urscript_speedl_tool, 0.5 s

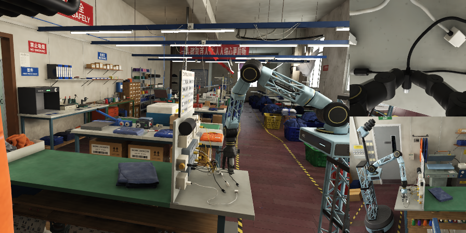R 409 633 1669, 6 100 -7, 1 7 100, 8, tips 0 -17 176, 30 95 176, 0 14 177, -30 97 176. Base. Camera 702, 0 15 99, 100 -3 0

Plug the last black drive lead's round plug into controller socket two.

speedl(in_tool([-0.006, -0.020, -0.002, -0.13, -0.12, -1.55]), a=5)
rq_move(255)
set_thumb([0.000, 0.000, 0.000])
set_index([0.000, 0.000, 0.000])
set_middle([0.000, 0.000, 0.000])
set_ring([0.000, -0.003, -0.001])
set_base([0.000, 0.000, 0.000])
